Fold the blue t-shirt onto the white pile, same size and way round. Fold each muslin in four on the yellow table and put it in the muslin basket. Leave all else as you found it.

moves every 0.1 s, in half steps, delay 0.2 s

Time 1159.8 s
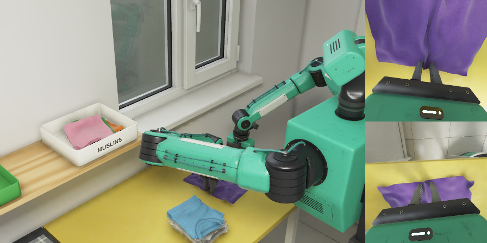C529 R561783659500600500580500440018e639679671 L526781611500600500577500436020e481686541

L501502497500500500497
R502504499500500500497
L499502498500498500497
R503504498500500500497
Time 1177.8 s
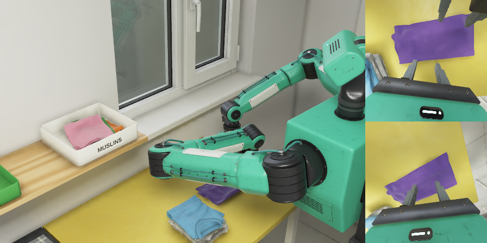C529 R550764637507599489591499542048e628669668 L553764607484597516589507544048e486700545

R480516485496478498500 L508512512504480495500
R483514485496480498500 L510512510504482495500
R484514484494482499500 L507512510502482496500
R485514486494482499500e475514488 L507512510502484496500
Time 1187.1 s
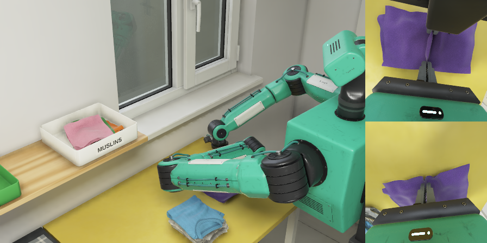C529 R542782630513598484574501568003e613684662 L556781614486598516574500567002e493714546

R501478497 L501478497
R501476497 L501476497
R500474500 L499476498e496482505
R500472500 L499474498
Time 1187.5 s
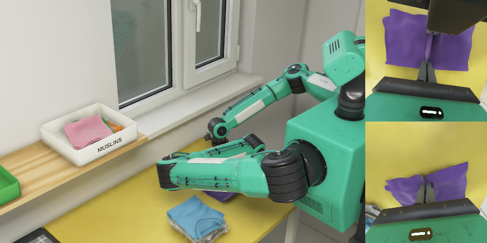C529 R542779630513598484574501567003e614683662 L556777614486598515574500567002e493713546

R499472498 L501472497
R498470497 L501470497
R499468498e497480499 L499468498
R499468498 L497468499
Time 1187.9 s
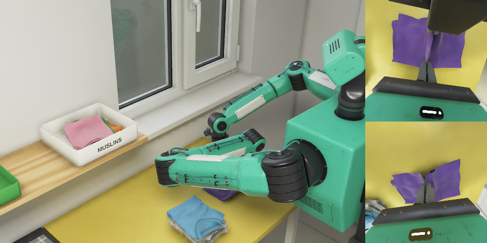C529 R542773630513598484574501567003e615680663 L556772613486598516574500567002e492710547

R498468497 L499468498
R498468497 L498468497
R496464498 L496466498
R495464496 L495464496
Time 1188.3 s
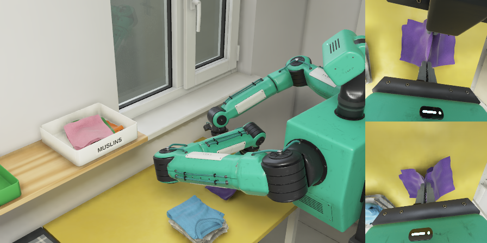C529 R541766630513598484574501567003e615675663 L555765613486598515574500567002e491706547

R494464495 L494462495
R493462493 L492462491
R490462492e491478494 L489464491
R489464491502500499500 L489466491e485474493
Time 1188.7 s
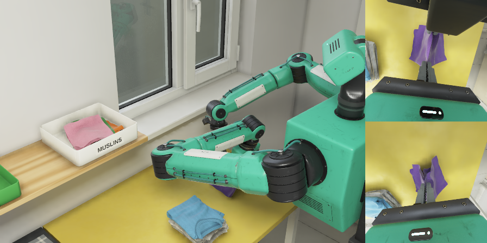C529 R539759629513598484574501567003e616672663 L554757613486598516574500567002e489703547

R488468489 L489468491e488476494
R487472487 L488470489
R487476487 L487476487
R488480489 L488480489
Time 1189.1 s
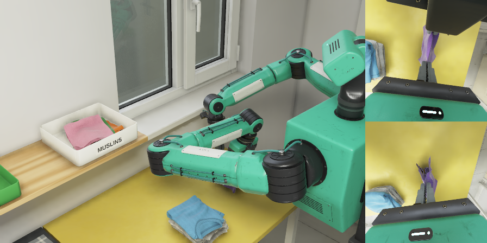C529 R537751627514598485574500567003e614667662 L551750611486598516574500567002e486698546

R488484489 L488484489
R485488489 L485488489
R484490487 L484490487
R484492487 L484492484
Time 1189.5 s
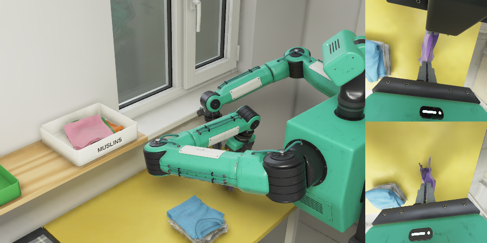C529 R534747625514598485574500567003e611665660 L548746609486598516574500567002e484696543

R485494486 L485494486
R487496487 L487496487
R489496491 L490498490
L495498493
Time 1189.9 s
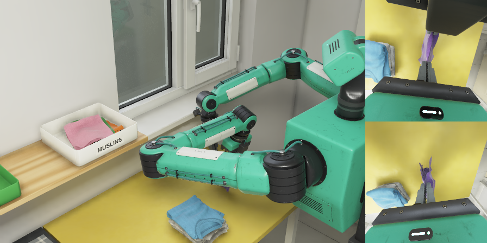C529 R530746622514598485574500567003e608665658 L544745606486598516574500567002e481695539

hold
R502498499
hold
hold
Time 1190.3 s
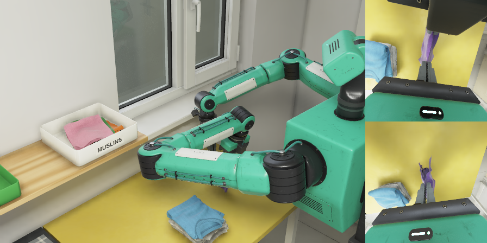C529 R528746622514598485574500567003e606666657 L543745605486598516574500567002e480695537

hold
hold
L504500499
hold
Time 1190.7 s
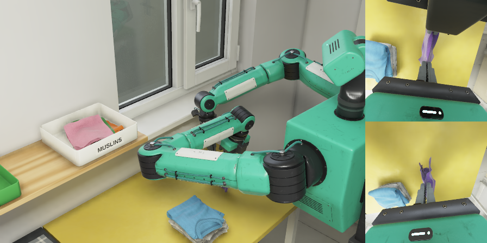C529 R528746622514598485574500567003e606666657 L543745605486598516574500567002e480695537

L502498499
hold
hold
hold
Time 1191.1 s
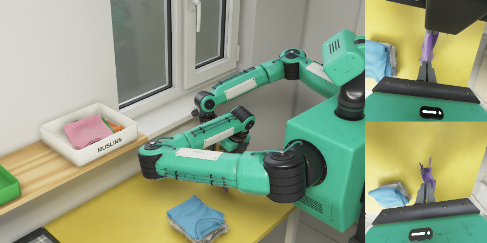C529 R528746622514598485574500567003e606666657 L543745605486598516574500567002e480695537

hold
hold
R504502502497500502500 L504502499497500502500
R505506504496500505500 L507506503496500505500
R506508505495500506500 L509508506495500506500
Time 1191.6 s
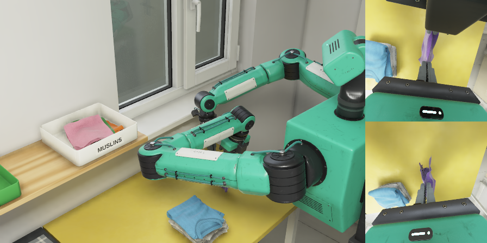C529 R528746622514598485574500567003e606666657 L543745605486598516574500567002e480695537

R507508507495500506500 L509508506493500507500
R508510509493500507500e521510512 L511510505493500507500
R510512510492500510500 L511512505493500507500
R511512512492502510500 L513514508493500507500
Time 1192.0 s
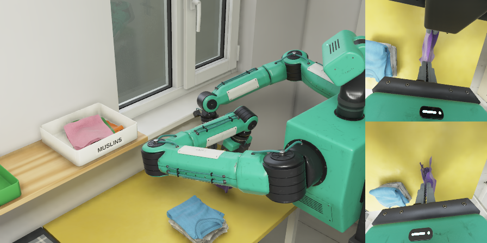C529 R529748623510598481574506567003e609668660 L544747607482598511574506567002e483695542

R513514513494500509500 L514514510491500508500
R515516514494500509500 L515516511492500510500
R515518514492500510500 L518518512492500510500
R516518516492500510500 L520518515491500508500e532500539
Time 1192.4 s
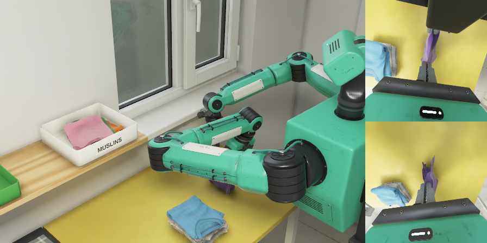C529 R532751625504597475573514567003e616671663 L546750609476597506573514566002e487695548

R518518519492500510500 L520518518493500507500e530482540
R518518519493500507500 L519518516493500507500e530474540
R518518519495500506500 L519518516493500507500e533486538
R518520519495500506500 L520520518495500506500e530500530
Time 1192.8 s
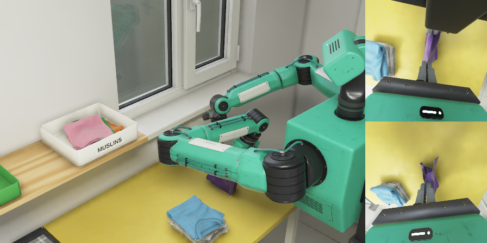C529 R535756629497595469572523566003e624676667 L550754613469595500572523565002e494694556

R519518521496500505500 L522518519
R521518520496500505500 L522518519497500502500
R521518520496500505500 L522518519496500505500
R519518521498500504500e521512505 L522520519496500505500
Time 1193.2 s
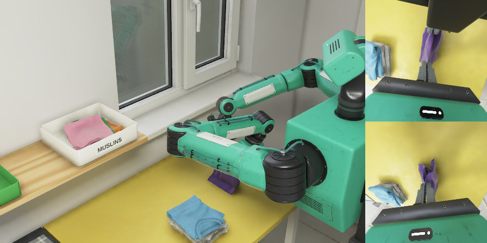C529 R540760634493593465571529564003e630680669 L554759617465594496571529564002e501693563

R519520521499502503500e519512504 L522520519
R519518521499502503500e519512504 L521520520
R519518521499500503500 L521520520498502501500
R521520520 L521520517
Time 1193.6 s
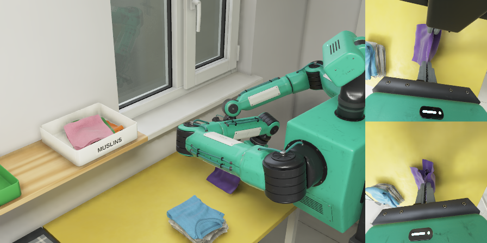C529 R544765638491592463570533563003e636683670 L559764622462592494570533564002e508696569

R518518519 L521518517500500500500
R518518519 L521518517
R518516519501500502500 L520518518500500500500
R518516519 L520518518
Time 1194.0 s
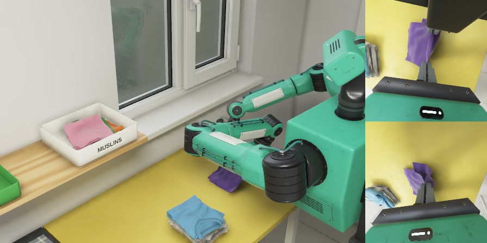C529 R549769643490592462570534563003e641686671 L563768627461592493570534563002e515698572

R518516519 L521516517
R517514518500500500500e510506500 L520514515
R516512516e510504500 L519514516
R516512516e510506500 L517514515
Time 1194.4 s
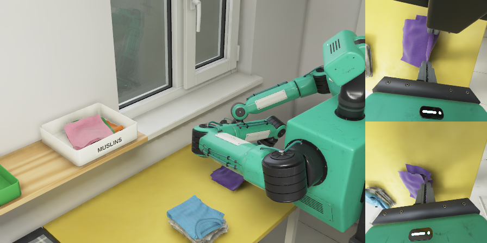C529 R553774648489592462570534563003e645688671 L568772631461592493569534563002e521701575

R515512514e507508500 L516512513
R513510513 L516510513
R512508514 L515510511
R511508512 L514508510
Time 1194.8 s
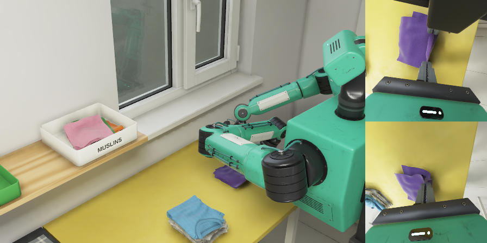C529 R557777652489592462570534563003e648689672 L571776635461592493569534563002e527703577

R510506510 L511508509
R508506509 L513506508
R507504507 L509504506
R505502504 L506502501
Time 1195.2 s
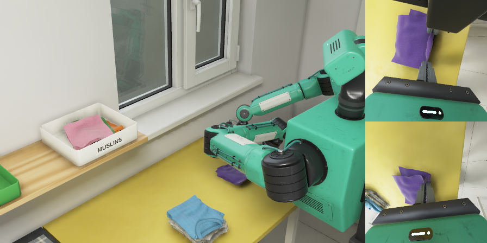C529 R559779654489592462569534563003e650690672 L574778638461592493569534563002e531704579

hold
hold
hold
R499498498500500500530
hold
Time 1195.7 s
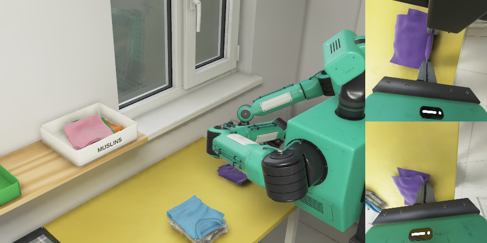C529 R561780656489592462569534563003e651691672 L575779639461592493570534563002e533705579

hold
hold
R499498498
R498492504
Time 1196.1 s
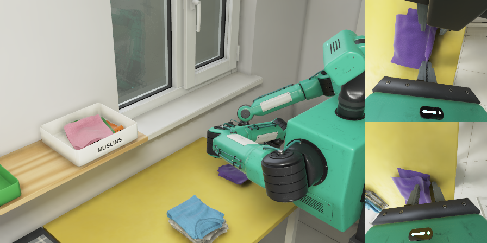C529 R561780656489592462570534563033e651691672 L576779639461592493570534563002e533705579

R497486509
R496482515
R496478519502502499500
R498470521504506495500e494480502
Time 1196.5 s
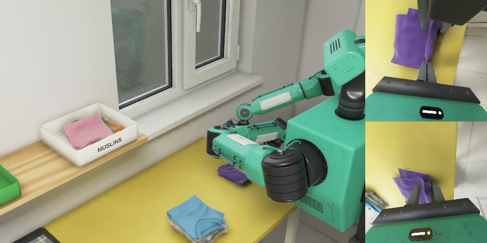C529 R560779657489592462569534563033e651690672 L576779639462592493570534563002e533705579

R498464521506510491500e489472502
R500460522506512488500e487472502
R501456523505514487500e491472501
R503454525507514485500e488472501
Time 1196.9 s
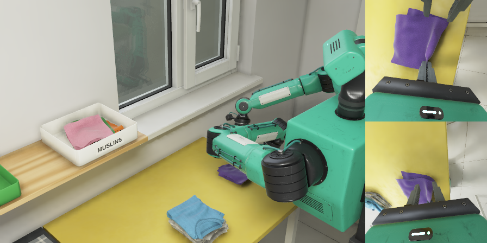C529 R560773662491593464573530561033e650686672 L576779639461592493570534563002e533705579

R503456525508514487500e486470500
R500454529512518489500
R502456530514520493500
R502456530515520494500
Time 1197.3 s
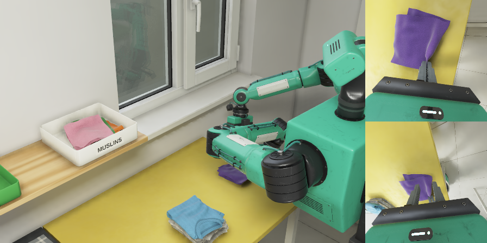C529 R560764668497595470582520554033e648679672 L575779639461592493570534563002e533705579

R504458531517520496500
R504460531517520496500
R502464530517520496500
R500466529515518497500
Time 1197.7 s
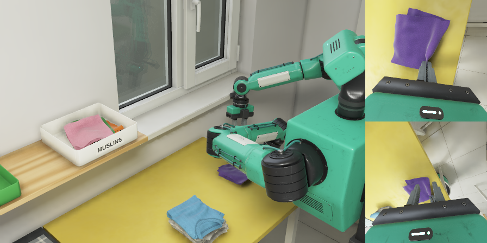C529 R560755676497598481590510542033e650672673 L576779639461592493570534563002e533705579

R501468526512516497500e493476497
R501472523512514497500e491476497
R502476520511512498500
R501480516509510499500
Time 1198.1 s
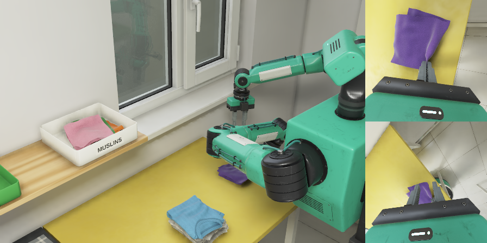C529 R561747683498600492595504529033e650666672 L575779639461592493570534563002e533705579

R503486512508508497500
R501490504
R500494500
hold
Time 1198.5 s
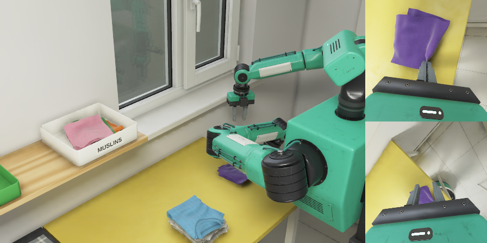C529 R561744687500600499598501522033e650663672 L575779639461592493570534563002e533705579

hold
L498486497499500496500
L495472493500498490500
L492466491501498487500
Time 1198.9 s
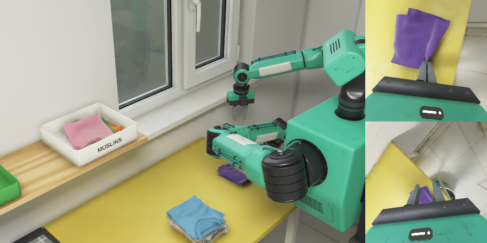C529 R561743687500600500598500522033e650663672 L576779639462592493570534563002e533705579

L490466490501498487500
L490464490501498484500
L489462488501496484500
L487462487500496486500
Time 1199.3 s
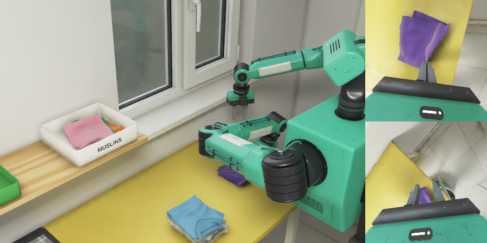C529 R561743687500600500598500522033e650663672 L574772638471595493572526564002e526703577

L485462489499500484500
L484460487496508483500
L480460485494514485500
L475460485493516486500
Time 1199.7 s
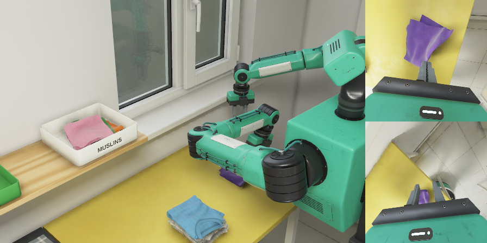C529 R561743687500600500598500522033e650663672 L571763636483598493574517565002e517702573

L472460488493518486500
L469458487491518484500
L467458484491518484500
L465460485491520484500
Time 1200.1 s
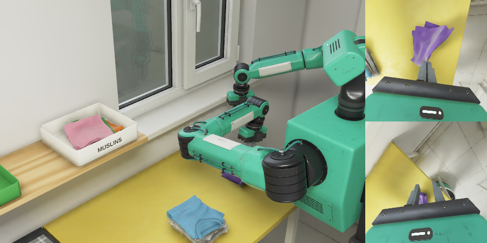C529 R561743687500600500598500522033e650663672 L565755633493599489584512554002e510699569

L465460485491520484500
L465460485490520485500
L467458487489522488500e483480490
L468458485490526492500e486458497
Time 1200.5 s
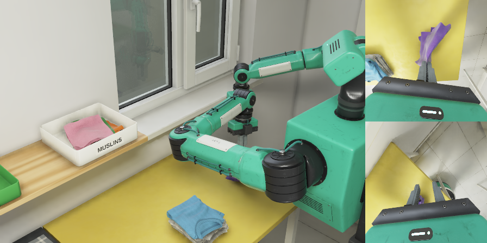C529 R561743687500600500598500522033e650663672 L557746630504599483592503540002e503697564

L468458485490526500500e489442502
L468460485489528502500e493436505
L468458488491528501500e496434505
Re493504500 L468458488491528501500e498438504
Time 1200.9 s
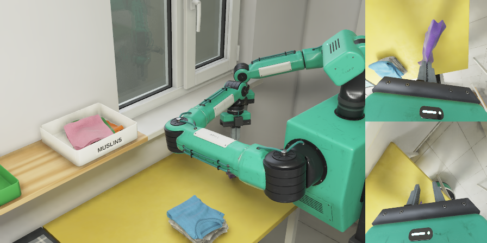C529 R561743687500600500598500522033e650662672 L550737628503597475598502521002e499688563

Re493504500 L468458488489530502500e502440503
L467460487489530502500e504442502
L468460488489528502500e506442501
L469460487491530501500e507440500
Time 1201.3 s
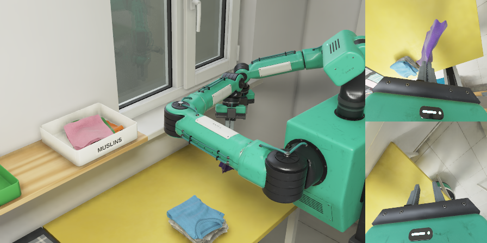C529 R561743687500600500598500522033e650663672 L543728626496595468600504499002e498674563

L469458487491530501500e509440499
L468460485489530502500e511444498
L468460485489530502500e512444497
L470460484489530502500e513444494
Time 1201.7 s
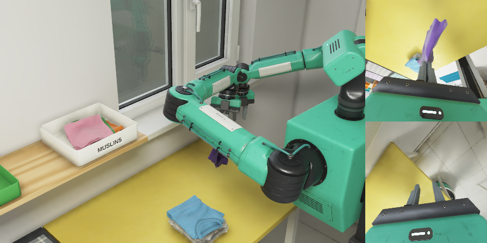C529 R561743687500600500598500522033e650663672 L536720624487592464597504476002e499660562

L470458484489530502500e512448492
L473460482491530501500e512450492
L472462480491530501500e512448489
L471460479491528501500e514444485
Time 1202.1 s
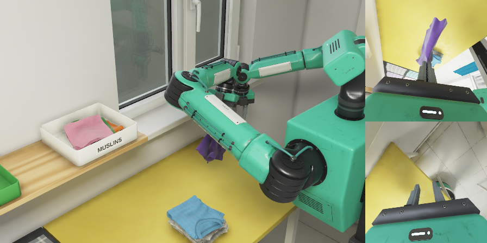C529 R561743687500600500598500522033e650663672 L530712621477589461589503454002e501647561

L473460478492528503500e512446482
L474462477495530503500e511448478
L474462477497530502500e508448473
L476462475498528501500e500458468
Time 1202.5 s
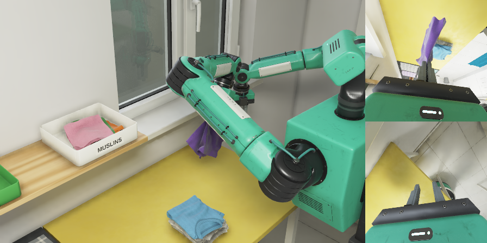C529 R561743687500600500598500522033e650663672 L524704617467586462576501435002e503635556

L474462477499528503500
L474464477498530504500
L475464478498528504500
L477466477499528503500
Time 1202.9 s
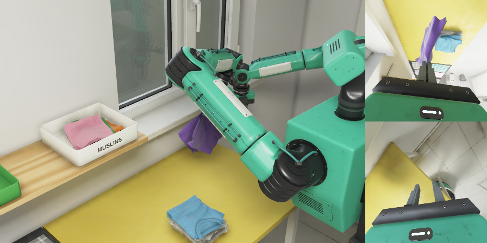C529 R561743687500600500598500522033e650663672 L518696612457585470560501420002e503624549

L477466477498528501500
L477468477498526501500
L477468477499526503500
L477468477499526503500e487482460
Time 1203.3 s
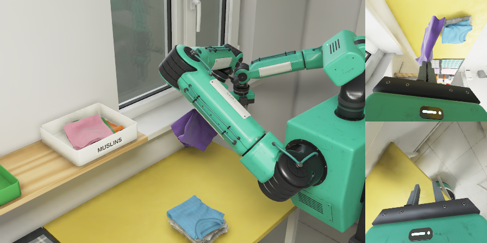C529 R561743687500600500598500522033e650663672 L513688608450584479541501409002e499620540

L479470476497524502500
L480470478498524504500
L481472479499524503500
L479472480498522501500
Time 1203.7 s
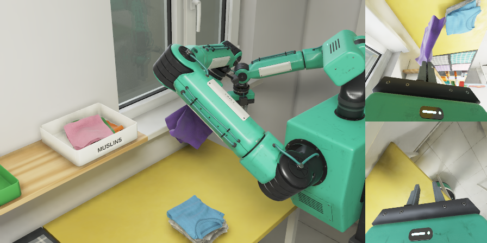C529 R561743687500600500598500522033e650663672 L508682604445583488523501403002e496616530

L479474480498522501500
L482476481499520503500
L482476481499520503500
L485476481498518501500
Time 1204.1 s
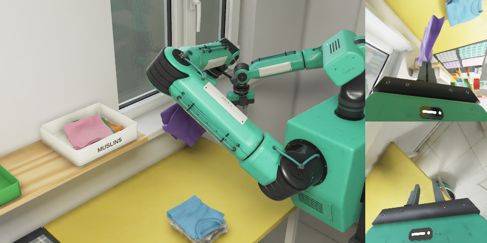C529 R561743687500600500598500522033e650663672 L503677600443582497506501400002e493615521

L486478483500518500500
L487480485501516502500
L487482485499514503500
hold
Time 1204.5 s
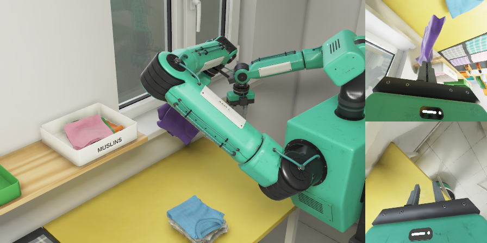C529 R561743687500600500598500522033e650663672 L500672597442581505492500400002e490615512

L499496496500504500500
hold
hold
hold
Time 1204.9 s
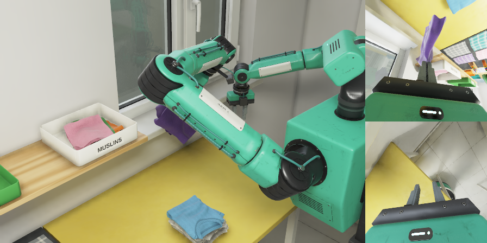C529 R561743687500600500598500522033e650663672 L498670595442581508486500401002e488615508

hold
hold
L501498497
hold
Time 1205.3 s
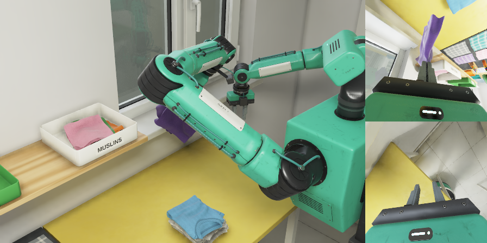C529 R561743687500600500598500522033e650663672 L498670595442581508486500401002e488615508

hold
hold
hold
hold
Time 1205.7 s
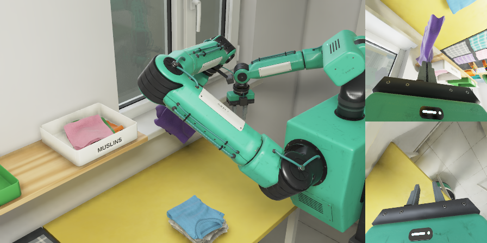C529 R561743687500600500598500522033e650663672 L498670595442581508486500401002e488615508

L499496496e503496501
L493486490
L486472483500502500500
L480462478500504500500
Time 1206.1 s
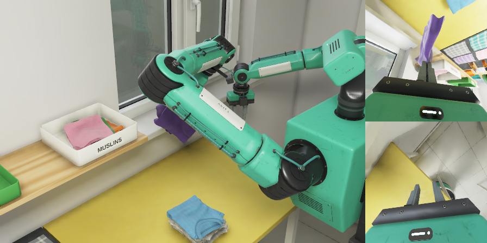C529 R561743687500600500598500522033e650663672 L498670595442581508486500401002e488614508

L476460475500504500500
L474458472500504500500
L471456472500504500500
L468454468500504500500
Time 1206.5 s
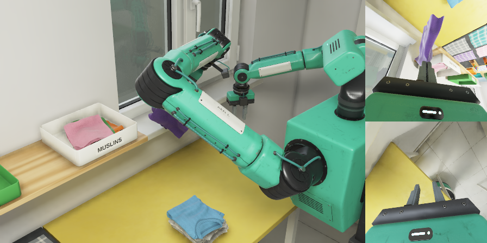C529 R561743687500600500598500522033e650663672 L493662591442581510484500401002e487614501

L466454465500504500500e498502455
L464456462500506500500e498502455
L463456460e494508456
L460460459501504502500e494512456
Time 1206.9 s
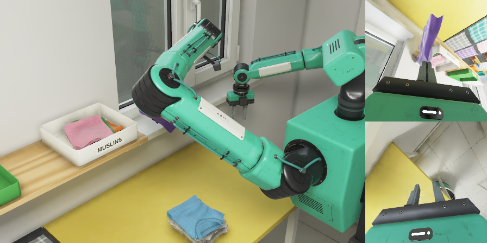C529 R561743687500600500598500522033e650663672 L485652584443581512480500402002e486615491

L457466459500506500500
L453468460500506500500
L448470463
L440472466498502501500
